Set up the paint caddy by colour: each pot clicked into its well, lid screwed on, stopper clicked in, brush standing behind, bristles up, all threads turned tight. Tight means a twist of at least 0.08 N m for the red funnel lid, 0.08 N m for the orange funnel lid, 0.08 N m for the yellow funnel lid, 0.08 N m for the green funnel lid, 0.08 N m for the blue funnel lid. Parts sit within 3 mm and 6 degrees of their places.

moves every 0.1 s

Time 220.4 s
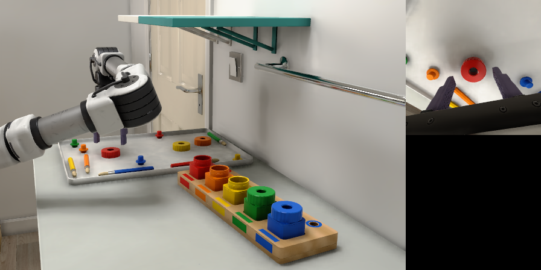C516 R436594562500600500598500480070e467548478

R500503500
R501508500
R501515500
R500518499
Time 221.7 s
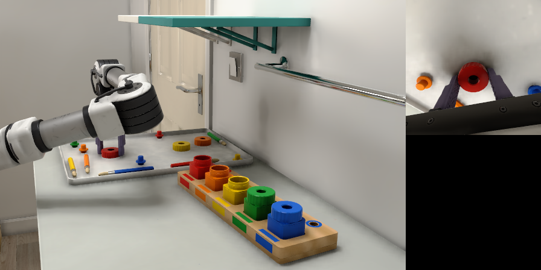C516 R436602562500600500598500480052e468552477

hold
hold
R500500500500500500496
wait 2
R500495497500498500500
R501490493500494500500
R503485481500485500500
R506483468500475500500
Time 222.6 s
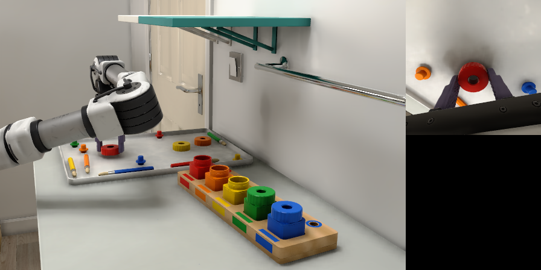C516 R436598558500600500600500490052e468552474

R510483456500465501500e498507455
R514485449500459501500e492502445
R519486447500457501500e484494439
R522486448500457501500e479492440
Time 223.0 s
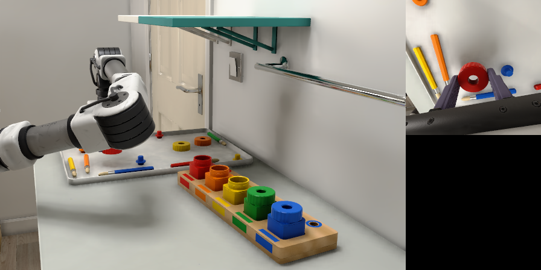C516 R443592538500600501590499545052e464552452

R527487452500457501500e476493445
R533489455500457500500e475495451
R539490459500456500500e476497460
R543490463500456500500e479497468
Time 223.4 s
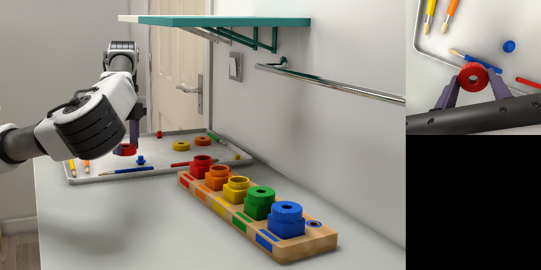C516 R456587518500600501546500589052e454551431

R548492469500456500500e483495478
R552494474500456500500e487492486
R555496480501456500500e495495496
R556497485501456499500e502497504
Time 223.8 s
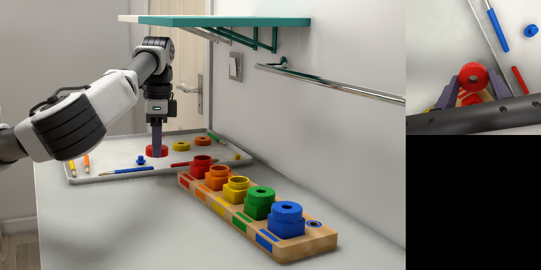C516 R478584507499600501484499599052e449549424

R555499490500458499500e510504511
R552499494500461498500e514509515
R540500498500470499500
R526501499500481499500
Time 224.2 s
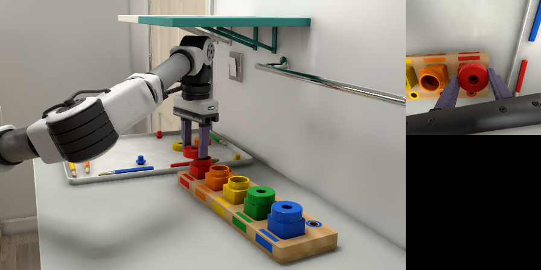C516 R498583503499600500436499577052e454551429

R513501501500491499500
hold
hold
hold
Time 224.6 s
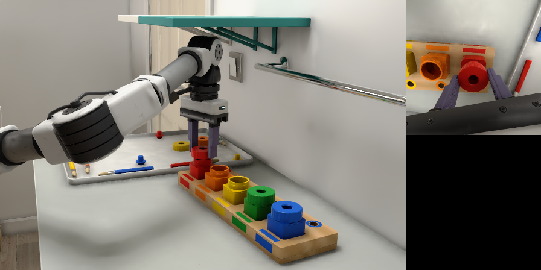C516 R501584504500600500430500571052e455552431

hold
R500500500500499500500
hold
R500500500500499500500
hold
R500500500500499500500
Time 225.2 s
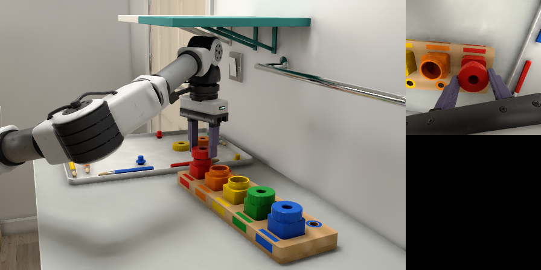C516 R501584504500600500429500570052e455552431

R500501500
R500502500500499499500
R499503500
R499506500500499500500
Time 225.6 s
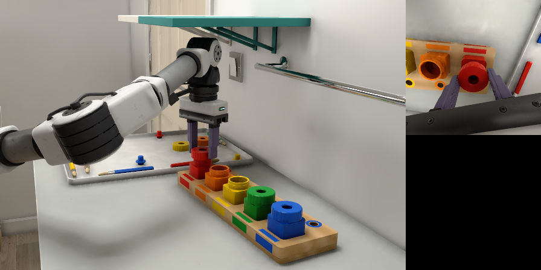C516 R501585504501600500428500569052e455553430

R500508500
R501507500
R500504500500502500500
R500503500500513500500
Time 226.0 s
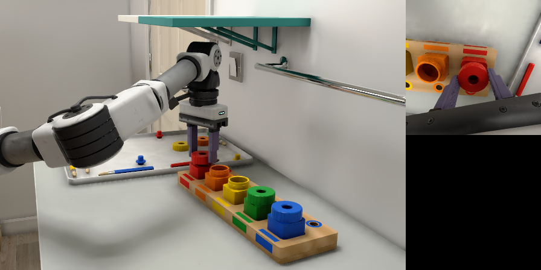C516 R501587504500600500428500570052e455554430

R500503500500527500500
R500503500500542500500
R500503500500552500500
R500503500500556500500
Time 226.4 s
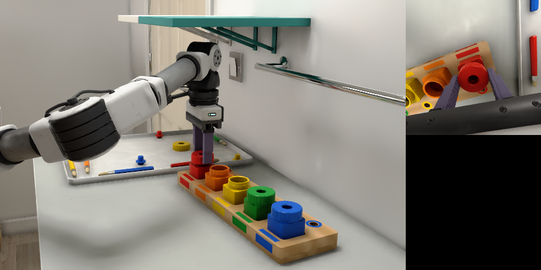C516 R501587504501600500475500597052e454550430

R500503500499556500500
R500503499499556500500
R500503499500557500500
R500503499499557501500
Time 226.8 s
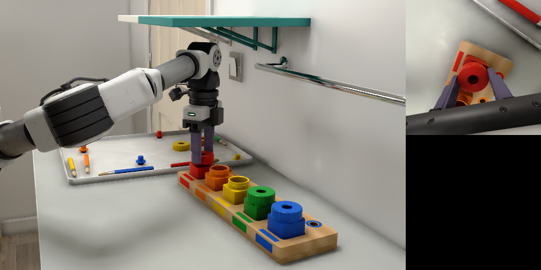C516 R501587504501600500553500585052e451545430

R500503499499557501500
R500503499499557500500e498495501
R500503499499557500500
R500502500499556501500e501502500
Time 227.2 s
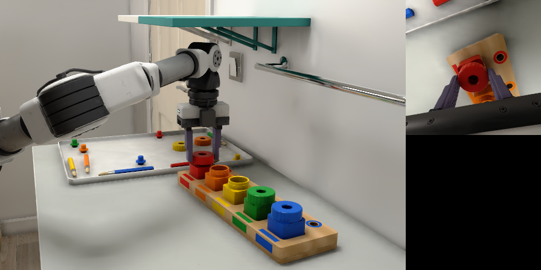C516 R501587504500600500598500519052e450541430

R500502499499556501500e501501500
R500502499499557500500e501502500
R500502499499557500500e501501500
R500502499500557501500e500499500
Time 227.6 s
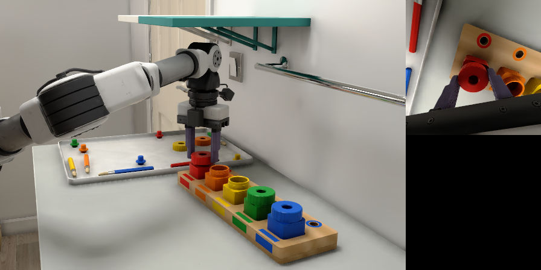C516 R501587504500600500581500442052e450541430

R500502500499557501500e501501500
R500502500499557500500
R501502500499556500500e501503500
R500502499499556500500e500501500
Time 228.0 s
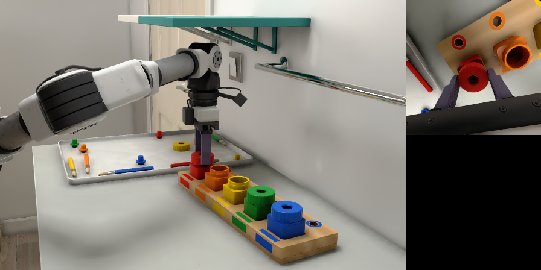C516 R501587504500600500513500401052e450541430

R501502500499556500500e501503500
R500502500499557500500e500501499
R500502500499557500500e502503500
R500502500499556500500e501502500
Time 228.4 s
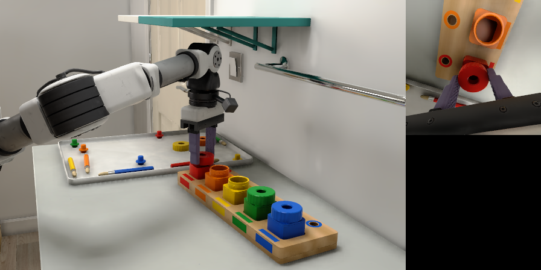C516 R501587504500600501437501423052e450542430

R500502499499556501500
R500502500499556501500e500499501
R500502499499555500500e501500501
R500502500499548500500
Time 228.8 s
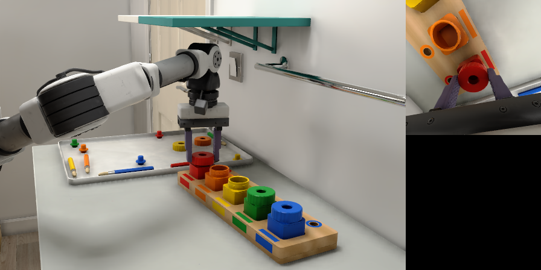C516 R501587504501600500400501492052e450541430

R500501500500537501500
R500501500500521501500
hold
hold
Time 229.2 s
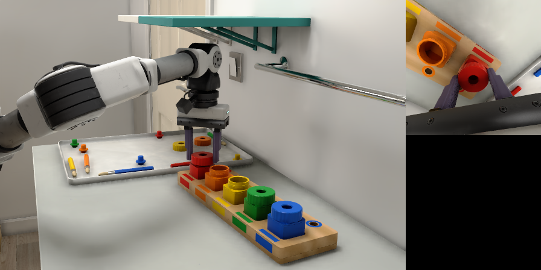C516 R501587504500600501404500527052e449538430

hold
R500501499500500500511
hold
hold
hold
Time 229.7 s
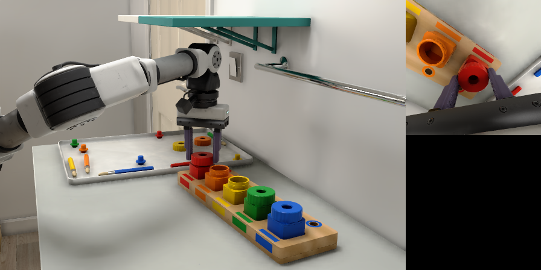C516 R501587504500600501404500527060e448538430

R500501500
hold
R500500501500493500500
R500500500500481500500
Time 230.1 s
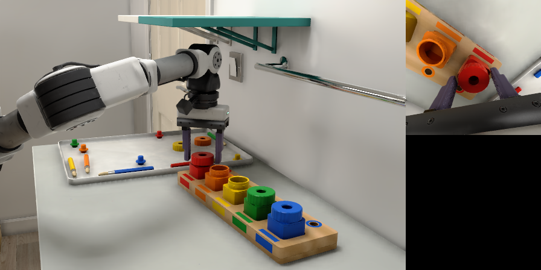C516 R501588504500600501403500523063e449539430

R500500500500467500500
R500500501500455500500
R500500501500448500500
R500500500500446500500e508518499
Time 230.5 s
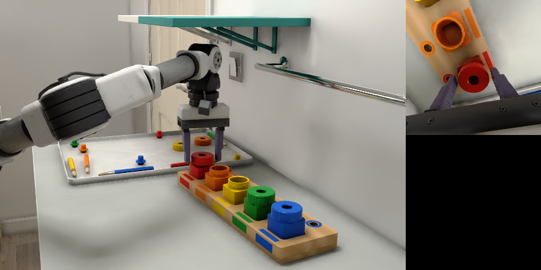C516 R501588504500600500407500464063e451544430

R500499500500446500500
R500500501500446500500
R500500501500446500500
R500500500501446500500e501503500
